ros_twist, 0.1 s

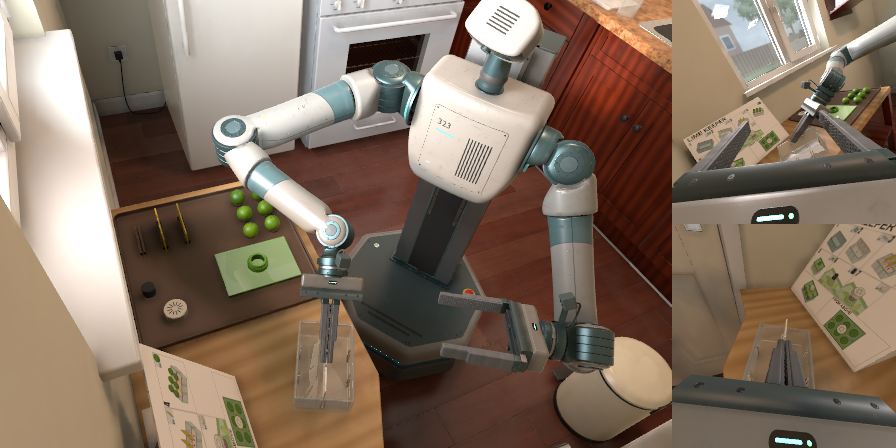R 709 -17 92, 73 42 -54, 50 -87 1, 2. L 608 162 263, 36 -93 -7, -90 -33 -29, 128. Base. Camera 1144 147 1041, -60 -26 -75, -51 85 11

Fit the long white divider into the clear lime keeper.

right_twist: {linear: {x: 0.002, y: -0.003, z: -0.025}, angular: {x: 0.00, y: 0.00, z: 0.00}}
right_gripper: {position: 0.000}
left_twist: {linear: {x: 0.000, y: 0.000, z: 0.000}, angular: {x: 0.00, y: 0.00, z: 0.00}}
left_gripper: {position: 0.128}
cmd_vel: {linear: {x: 0.000, y: 0.000}, angular: {z: 0.00}}
